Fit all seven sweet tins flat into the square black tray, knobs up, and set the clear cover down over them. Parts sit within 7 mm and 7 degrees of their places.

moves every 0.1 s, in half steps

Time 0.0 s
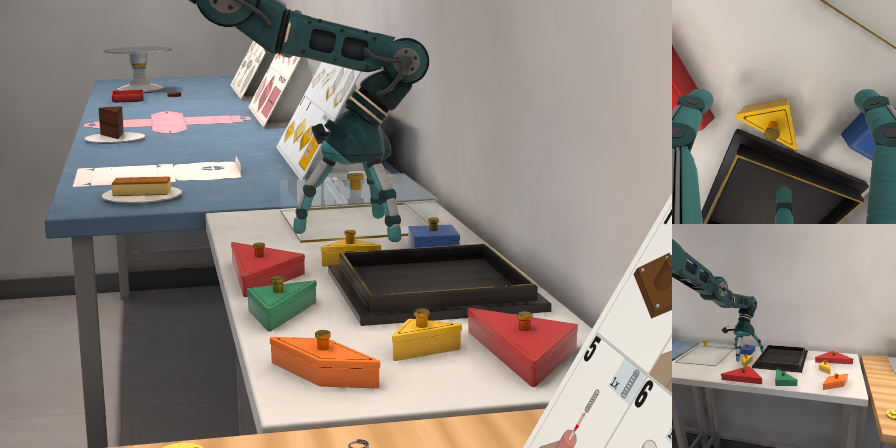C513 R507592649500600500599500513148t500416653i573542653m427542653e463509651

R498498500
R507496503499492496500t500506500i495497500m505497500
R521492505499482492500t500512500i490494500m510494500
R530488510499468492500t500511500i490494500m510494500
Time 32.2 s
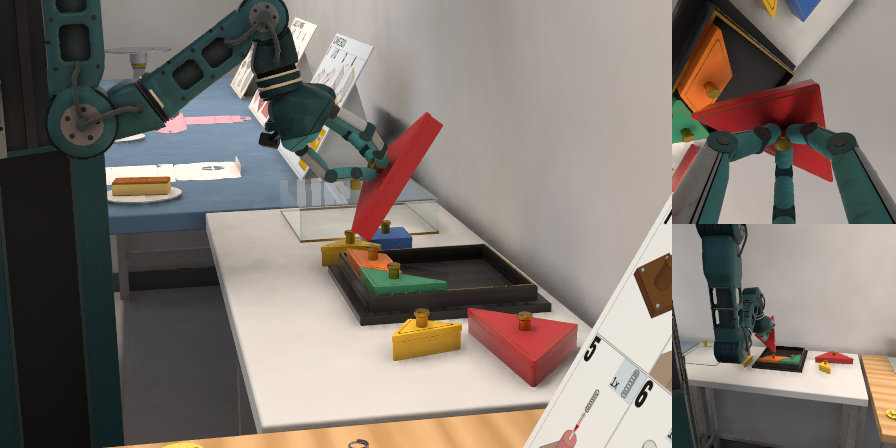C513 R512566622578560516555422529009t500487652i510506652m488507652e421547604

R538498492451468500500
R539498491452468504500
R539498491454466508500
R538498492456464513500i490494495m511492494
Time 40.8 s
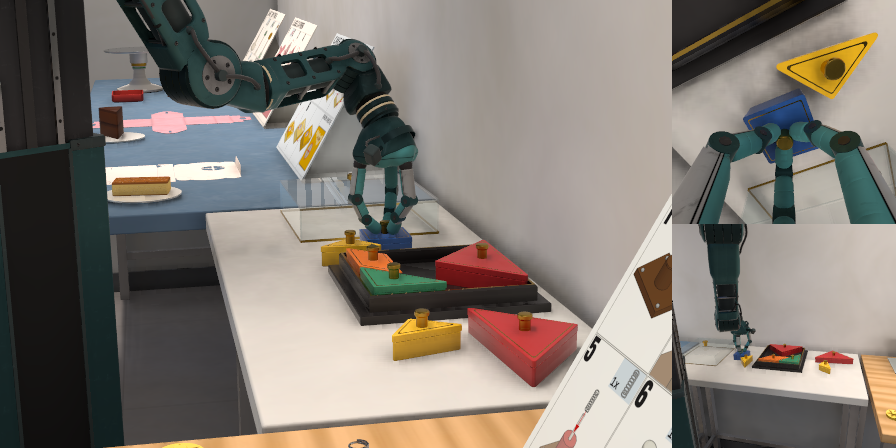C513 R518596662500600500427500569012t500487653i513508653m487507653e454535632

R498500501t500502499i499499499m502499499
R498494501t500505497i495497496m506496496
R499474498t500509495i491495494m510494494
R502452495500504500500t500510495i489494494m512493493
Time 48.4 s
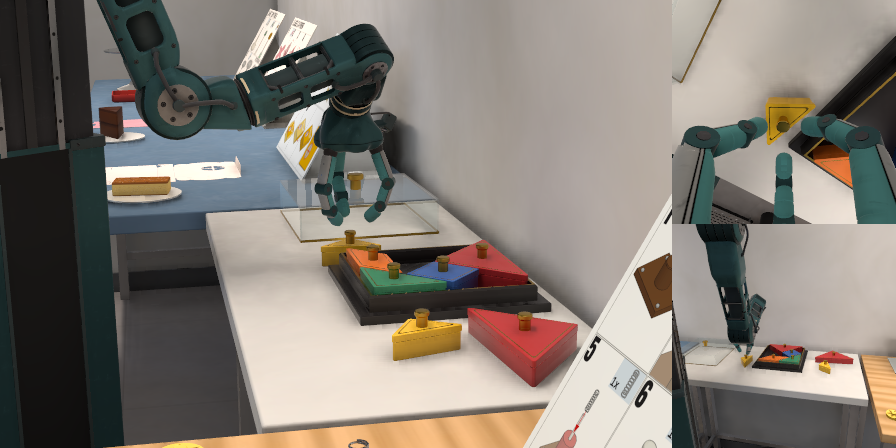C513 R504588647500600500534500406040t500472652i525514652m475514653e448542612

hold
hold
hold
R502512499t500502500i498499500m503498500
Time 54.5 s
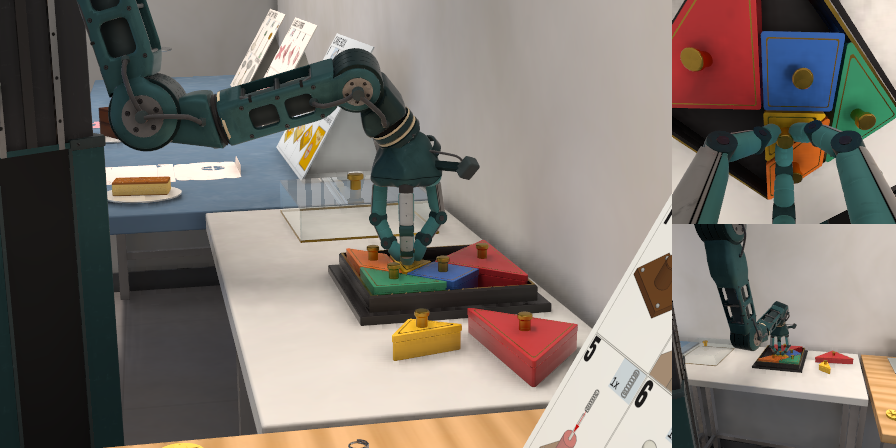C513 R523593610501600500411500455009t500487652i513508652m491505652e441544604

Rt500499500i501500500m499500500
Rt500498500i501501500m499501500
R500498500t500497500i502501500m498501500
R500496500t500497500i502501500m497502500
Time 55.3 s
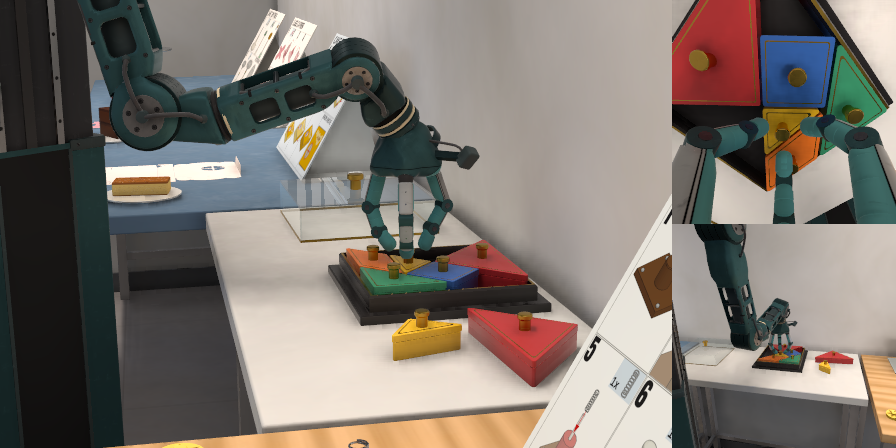C513 R523589608501600499411500455038t500473652i525514652m477513652e442544603

R502474450
R503482421
R504488406
R502494402501500502500
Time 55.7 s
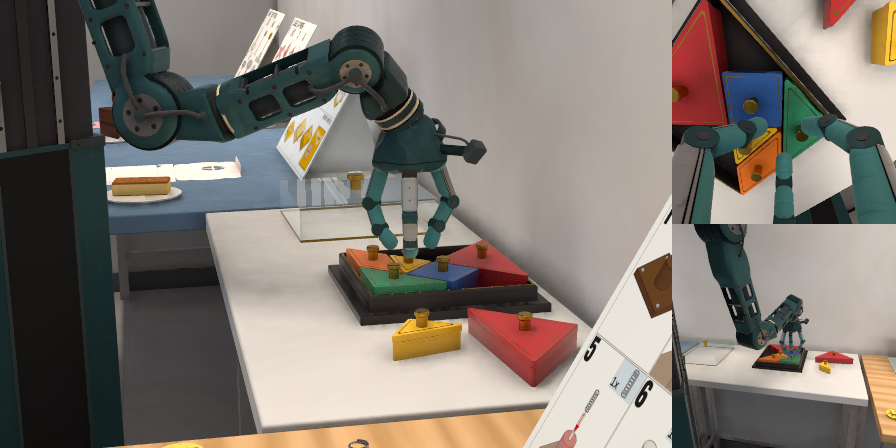C513 R523585594501600500411501455040t500472652i525514652m476514652e444543599

R503498404
R503500404
R503500404
R501500405
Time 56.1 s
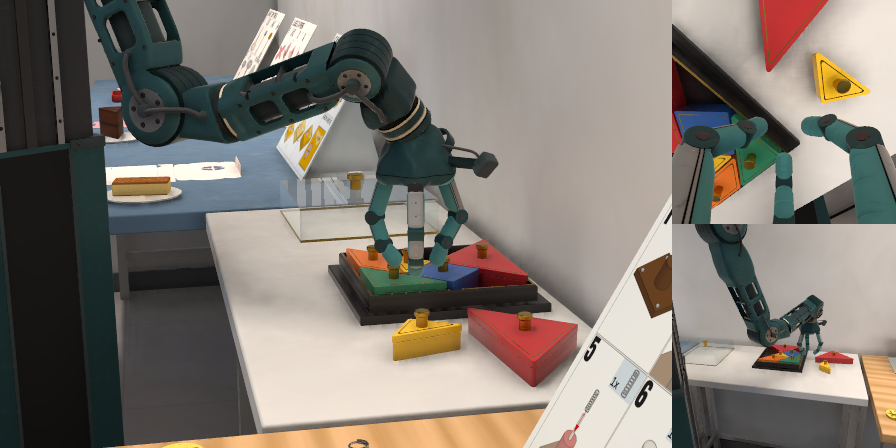C513 R524585570500600500411500455040t500472652i525514652m476514652e449541591

R502502407
R501506411
R502512435
R502514461
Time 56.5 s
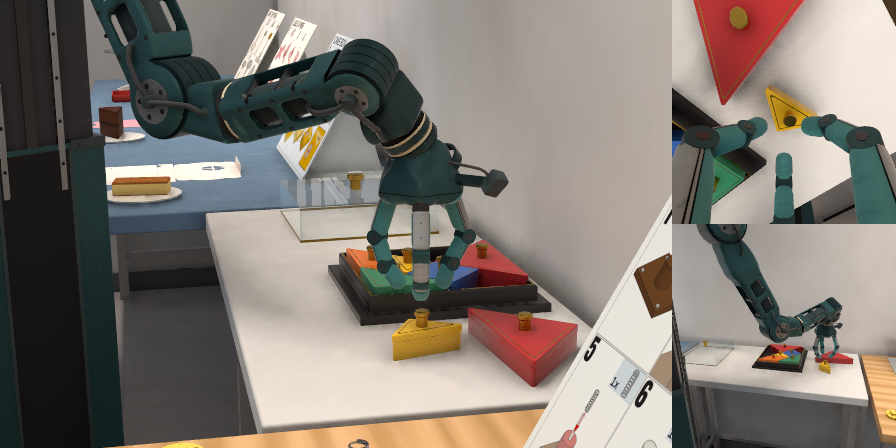C513 R524587553500600500411500455040t500472652i525514652m476514652e454537583

R502510482
hold
hold
hold
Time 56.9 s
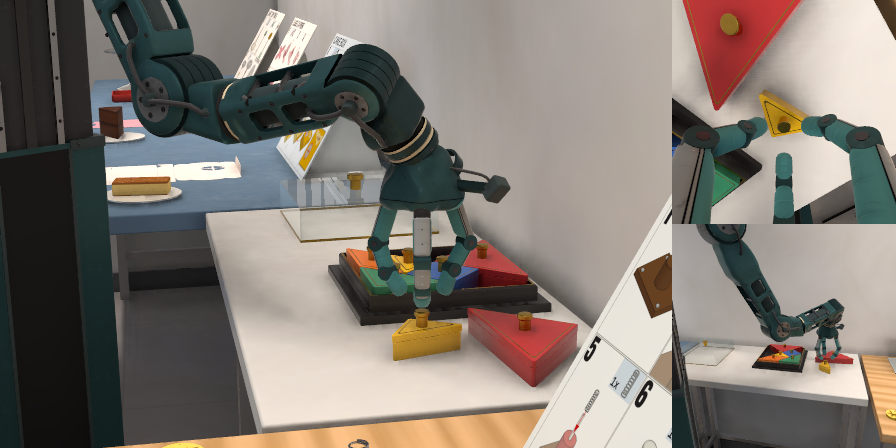C513 R524588552500600500411500455040t500472652i525514652m476514652e454537581

R498512501t500504500i496498500m504498500
R498522501500498500500
R500528500t500504500
R500528500t500504500i496498500m504498500
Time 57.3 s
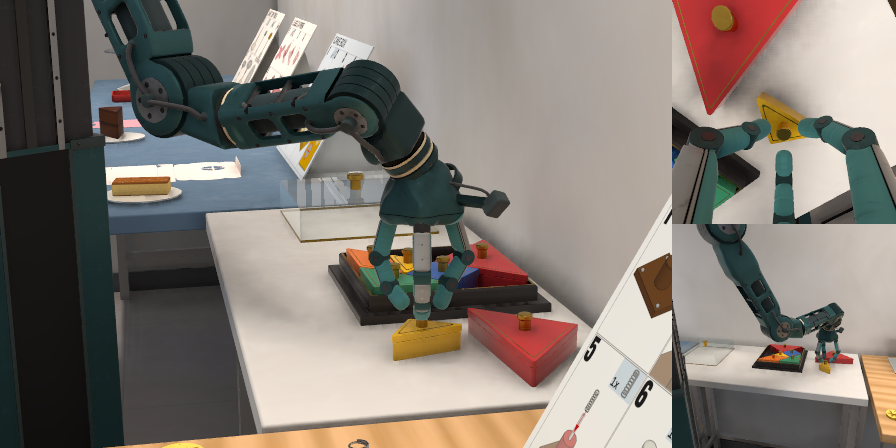C513 R524593552500600500411500454032t500476652i522512652m479512652e454537582

R500522500t500504500i496498500m504498500
R500516500t500504500i496498500m504498500
R500508500t500504500i496498500m504498500
Rt500504500i496498500m504498500
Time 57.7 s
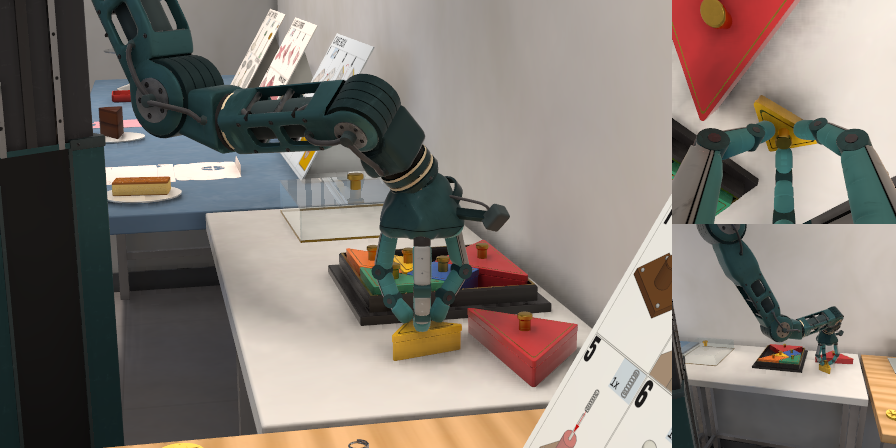C513 R524596552500600500411500454023t500480652i518510652m483510652e454537582

Rt500504500i496498500m504498500
Rt500504500i496498500m504498500
Rt500504500i496498500m504498500
Rt500504500i496498500m504498500
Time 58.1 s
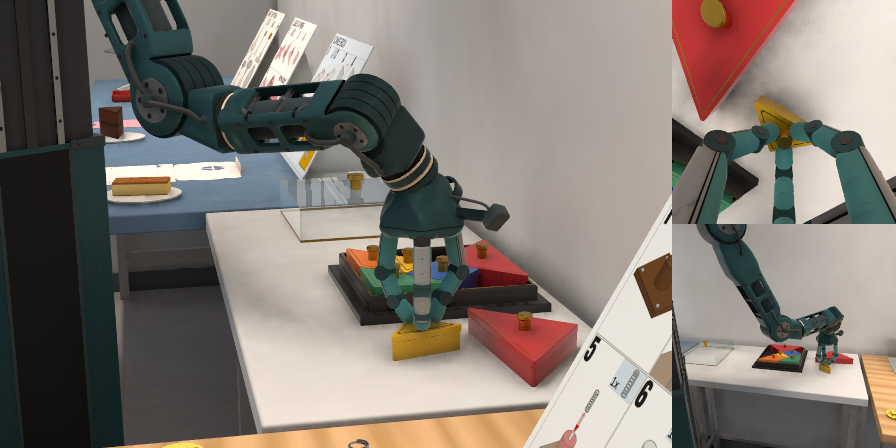C513 R524596552500600500411500454013t500486653i513508653m487507653e454537582

Rt500499500i498499500m501500500
R500494500t500502499i496498498m504498498
R501476502t500506497i492495495m508495495
R506460509500502500500t500509495i489494493m511494493
R520450533500506500500t500508496i490494494m510494494
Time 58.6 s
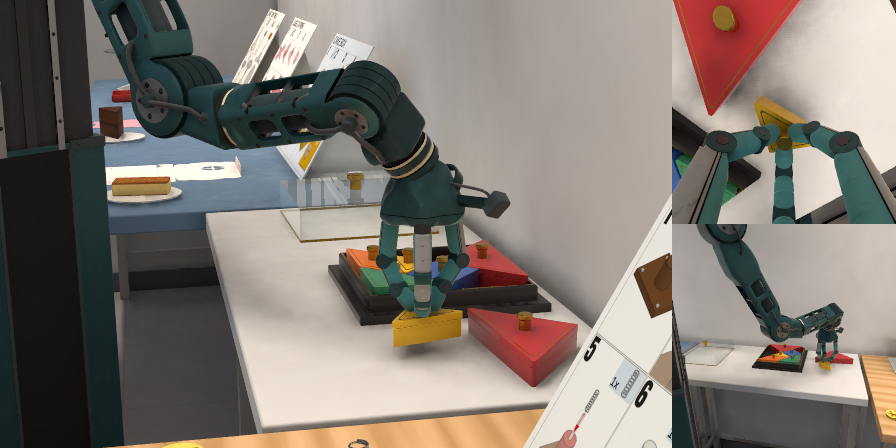C513 R524592552500600500411500454010t500487652i512507652m489507652e454537582

R534448558500512500500i491495495
R542460574500514500500
R548474582500516500500
R551484585500516500500
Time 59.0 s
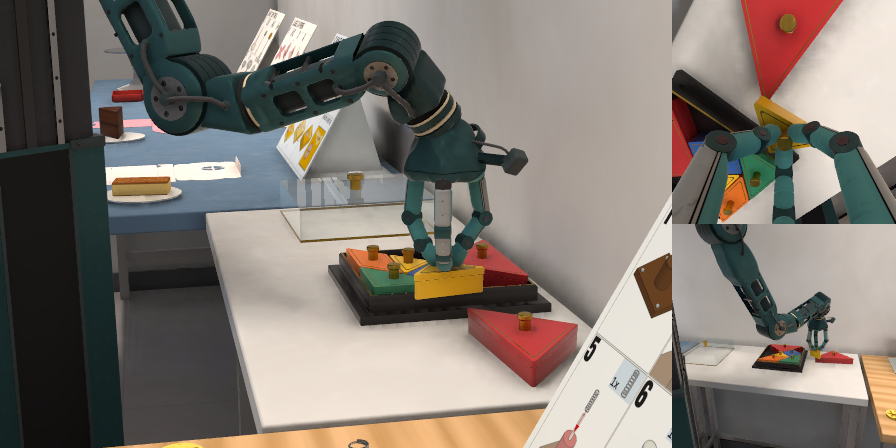C513 R532583565500600500407500462009t500487651i511507651m489506651e458537588

R551490585500516500500
R548494584502516499500
R546492578501514497500
R538494564499510498500
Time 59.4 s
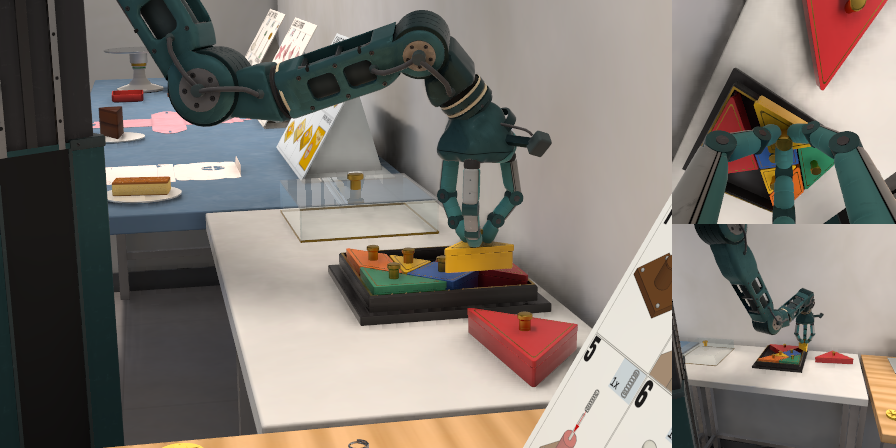C513 R544581586500600500403500475009t500487651i511507651m489506651e464535595

R527496545
R513498523
R502498506
hold
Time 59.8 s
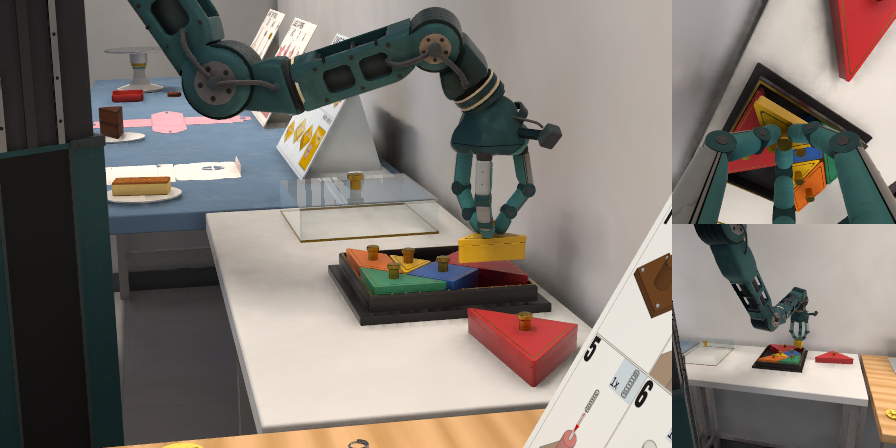C513 R548580592500600499403500477009t500487651i511507651m489506651e466534598

hold
hold
hold
R500510500
